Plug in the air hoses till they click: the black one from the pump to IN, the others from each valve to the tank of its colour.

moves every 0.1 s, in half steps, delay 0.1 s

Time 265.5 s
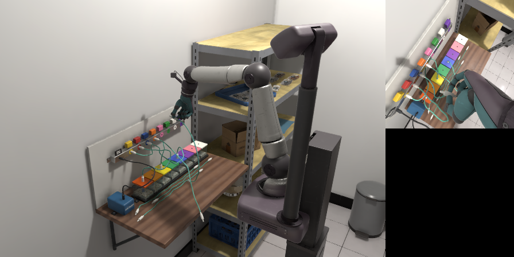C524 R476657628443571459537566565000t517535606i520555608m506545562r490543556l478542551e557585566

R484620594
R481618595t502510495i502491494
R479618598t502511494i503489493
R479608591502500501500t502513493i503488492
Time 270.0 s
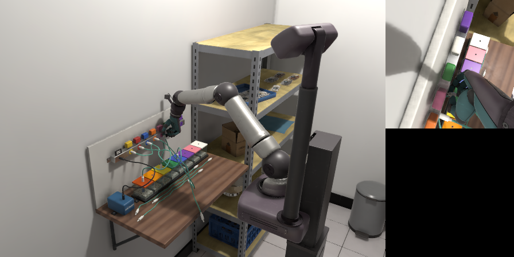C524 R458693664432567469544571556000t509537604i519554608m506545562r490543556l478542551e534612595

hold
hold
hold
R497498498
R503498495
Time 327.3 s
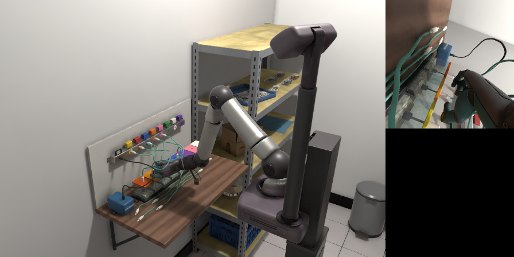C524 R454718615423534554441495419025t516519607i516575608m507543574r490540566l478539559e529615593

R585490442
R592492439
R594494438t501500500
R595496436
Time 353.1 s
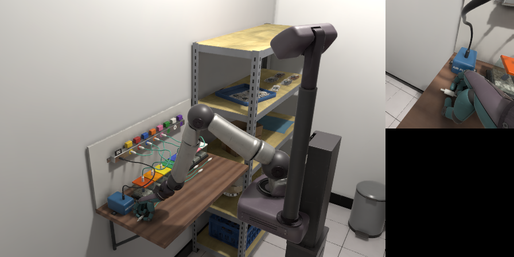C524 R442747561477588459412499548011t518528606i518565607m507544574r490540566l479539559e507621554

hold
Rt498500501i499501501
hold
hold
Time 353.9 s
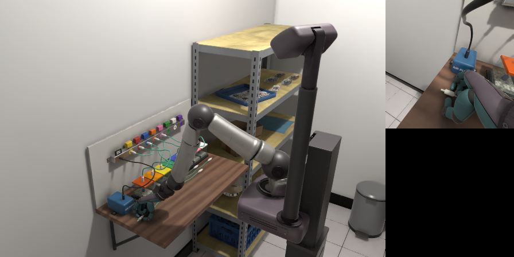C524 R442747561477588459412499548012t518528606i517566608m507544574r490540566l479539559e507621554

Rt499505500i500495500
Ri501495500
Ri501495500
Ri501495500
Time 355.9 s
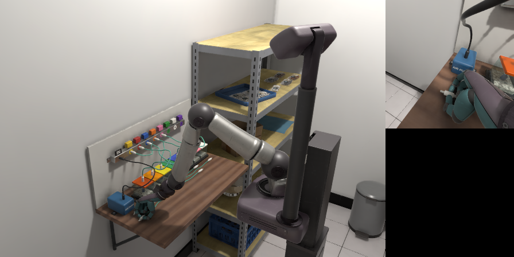C524 R443745560477588459413500548000t518535606i519556607m507544564r490541557l479541552e508620554

R580416476499522481500t500507497i501492496r500501499l500501499
R596408476499528477500r500501499
R603396484501530478500t501509496i502491495r500502499
R597384499501532478500t501511495i502489494
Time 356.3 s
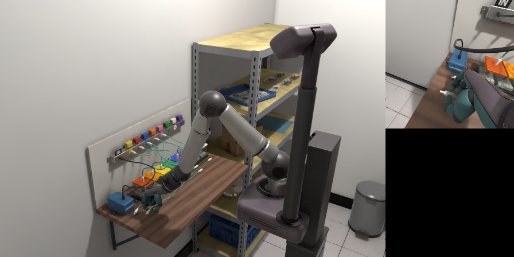C524 R454733557481590461419508558001t518535606i519556608m507545562r490542556l478542551e518607549

R582374518501532478500t501512494i502488493
R567366535501532478500t501514492i502486491
R553362548500532479500t502516491i502485490
R541360557499532481500t503517490
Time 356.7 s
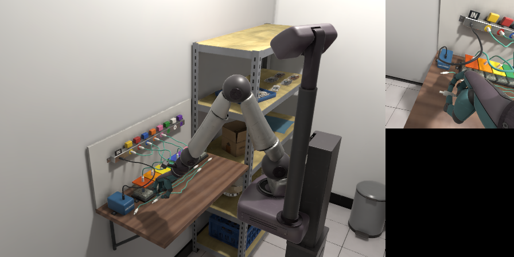C524 R466714560485592465431516571000t517535606i521555608m507545562r490543556l478542551e538591546

R534360562501532482500
R529360567500532484500i503485490
R529360567501532487500
R531360568500532488500
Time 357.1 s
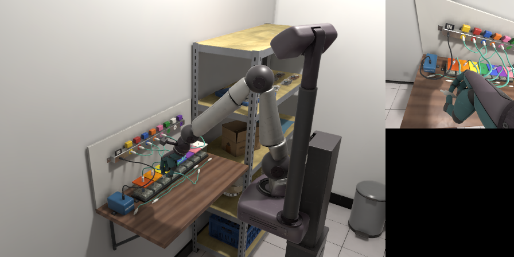C524 R471694569487594467446521581000t518535606i519555608m507545562r490543556l478542551e558583549

R531360568499534490500
R531360568499534490500
R530360569496534491500
R531360568495534493500
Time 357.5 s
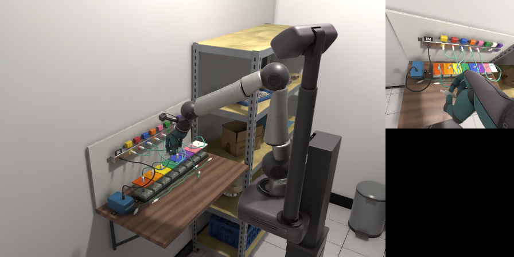C524 R475673579487594469462524589000t518535606i519555608m507545562r490543556l478542551e571580548

R531362568493534496500
R531362568494534499500
R531362568494534499500
R531362568493532501500
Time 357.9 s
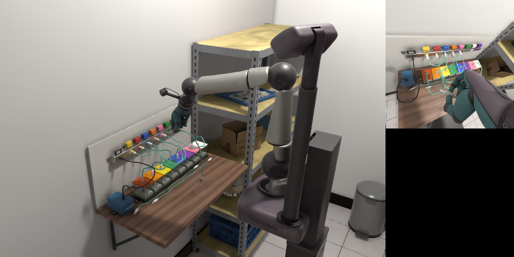C524 R479652590483594469479527594000t518535606i519555608m507545562r490543556l478542551e577580547

R531364568490534501500
R531364568489532503500
R533364569486534504500
R532366570485532506500
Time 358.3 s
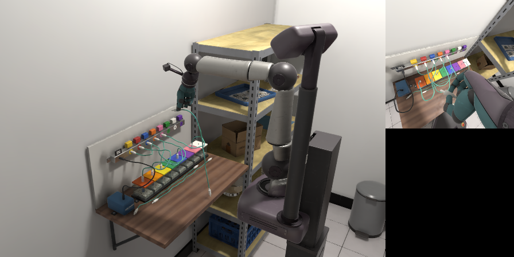C524 R483631600477592468496532595000t518535606i519555608m507545562r490543556l478542551e577580547

R531380584484534507500
R531406596483532506500
R524470601482532508500
R516534598479532509500
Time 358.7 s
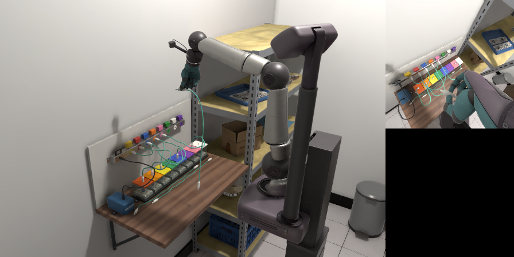C524 R487614612468588465511540591000t518535606i519555608m507545562r490543556l478542551e571580550

R507592586479532509500
R502622574478534511500t502512493i503489493
R499638564478534511500t501507496i501493496
R496642560475532511500t501508496
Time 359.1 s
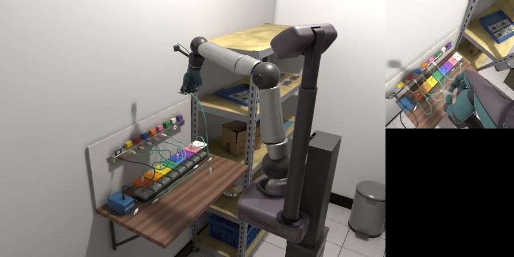C524 R487626625458582462523551583000t518535606i519555608m507545562r490543556l478542551e565582555

R495642562475532511500t501510495i502491495
R494640568474532510500t501512494i502489493
R493638574474532510500t502513493i503488492
R491634577475528509500t502515492i501486491
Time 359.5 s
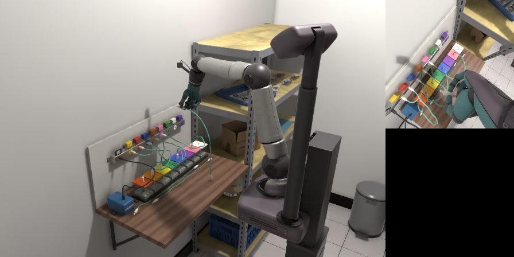C524 R485647635447574459533563571000t518535606i522555608m507545562r490543556l478542551e558584561

R488630583482520508500t503514492i500487492
R486626586t502515491i502486491e448552592
R483622591496506503500t502511495i502490494
R483618596t502511494i502489493
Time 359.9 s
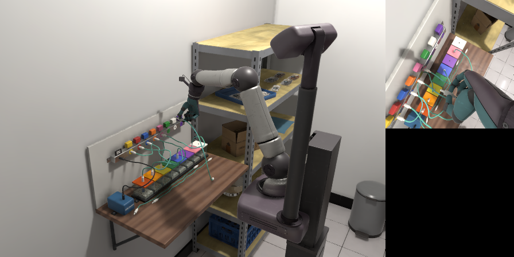C524 R483667647440568458538570560000t518535606i520555608m507545562r490543556l478542551e549590574

R480616597t502513493i500487492
R478612596t502515491i499486491
R476598583t502516490i502485490
R478578568
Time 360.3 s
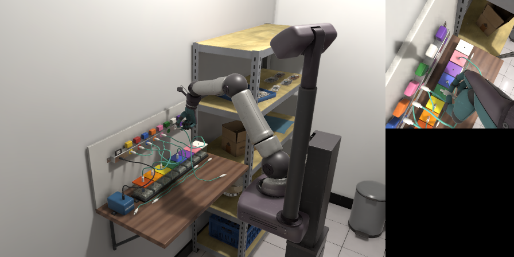C524 R479684662440568458538571560000t518535606i519555608m507545562r490543556l478542551e542601588

R476552551t502516491
R475534536t502514492i503486491
R478518522t501510495i501490494
Rt501507497i501493496
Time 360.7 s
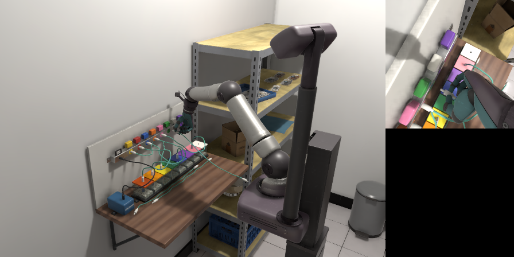C524 R475693670440568458538570560000t519535606i519555608m507545562r490543556l478542551e537611597

hold
hold
hold
hold
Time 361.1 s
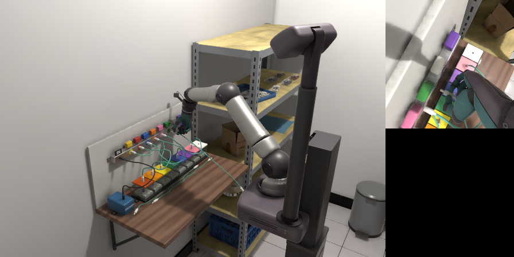C524 R474694671440568458538570560000t519535606i519555608m507545562r490543556l478542551e536614599

hold
hold
R501498498
hold
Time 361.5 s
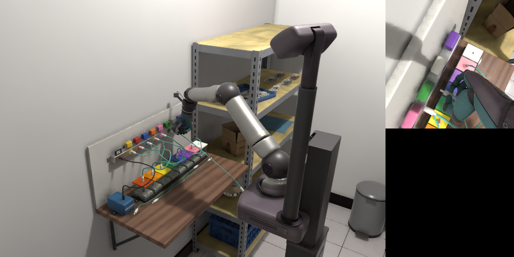C524 R474694671440568458538570560000t519535606i519555608m507545562r490543556l478542551e536614599

hold
hold
R495498502502500505500
R488500505504502509500
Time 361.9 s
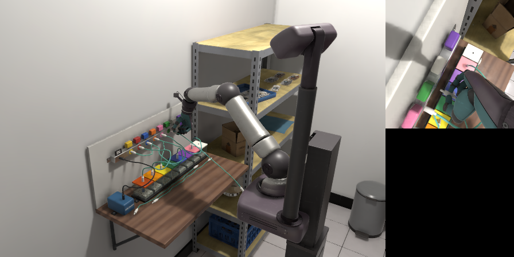C524 R474694671440568458538570560000t519535606i519555608m507545562r490543556l478542551e536614599

R485500506504502509500
R488500505503500506500
R491498504
R493498505
